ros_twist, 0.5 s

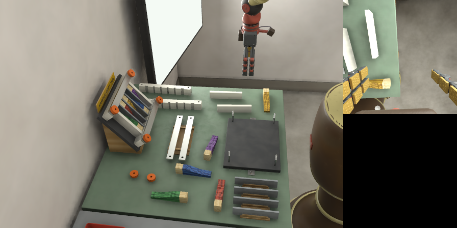R 454 -282 117, 0 0 -100, 0 -100 0, 132. Base. Camera 451 1081 1022, 20 -73 -65, -98 -19 -8

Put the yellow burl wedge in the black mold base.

twist: {linear: {x: -0.001, y: 0.001, z: -0.010}, angular: {x: 0.00, y: 0.00, z: 0.00}}
gripper: {position: 0.132}
cmd_vel: {linear: {x: 0.000, y: 0.000}, angular: {z: 0.000}}
